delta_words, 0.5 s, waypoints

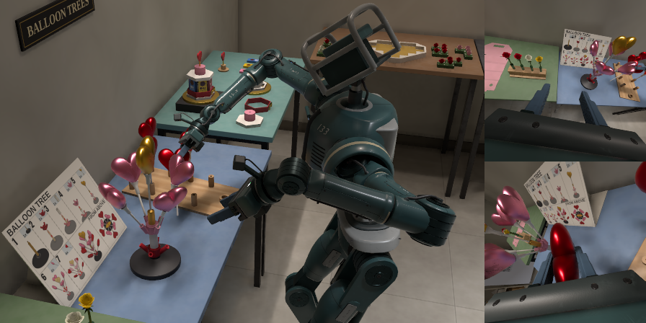R -224 977 1649, -56 54 -62, -33 54 77, 38. L -44 734 1029, -72 62 31, 39 0 92, 57. Base. Camera 1217, 0 51 86, 100 -1 0

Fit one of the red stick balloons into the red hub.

R left 28 down 27 near 45 tipnear 15 cw 23 tipright 9 close 1 L right 0 B500500500
